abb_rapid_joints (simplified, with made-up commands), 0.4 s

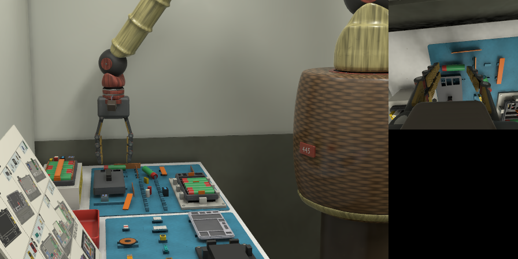R joints 44 57 24 60 0 38 63, 544 -495 875, 0 -1 -100, -95 30 -1, 70. Torso joints 410. Base. Camera 1009 1130 1270, -40 -90 -18, -91 41 0
MoveAbsJ [44.0,57.4,23.9,60.3,-0.2,37.5,63.5], v10, fine, tool0;
g_MoveTo 70.3;
Set_torso [409.9];
Set_base [0.0,0.0,0.0];

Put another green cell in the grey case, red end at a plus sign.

MoveAbsJ [43.9,59.2,23.7,59.1,-0.3,37.5,63.8], v40, fine, tool0;
Set_base [0.1,0.1,0.0];
